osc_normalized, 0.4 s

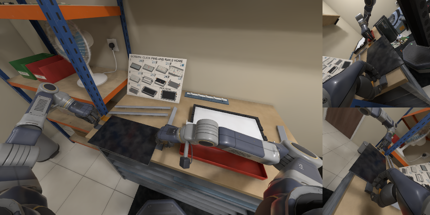R 372 -22 42, 15 10 -98, 45 88 15, 15, tips 15 32 124, 24 62 126, 7 62 125, -10 41 65, -22 39 58. L 519 368 40, 5 -17 -98, 22 96 -16, 14, tips 15 -32 124, 24 -61 125, 6 -61 125, -10 -40 64, -22 -39 57. Base. Camera 117 -2 513, 73 -2 -68, -3 -100 0

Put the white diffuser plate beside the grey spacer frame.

[0.010, -0.260, 0.233, 0.000, 0.000, 0.000, 0.69, 0.000, 0.000, 0.000, 0.000, 0.000, 0.000, 0.000, 0.000, 0.000, 0.000, -0.006, 0.006, 0.005, -0.001, 0.008, -0.109, -0.281, 0.234, 0.000, 0.000, 0.000, 0.70, 0.000, 0.000, 0.000, 0.000, 0.000, 0.000, 0.000, 0.000, 0.000, 0.000, 0.001, 0.010, 0.006, 0.004, 0.017, 0.000, 0.000, 0.000]
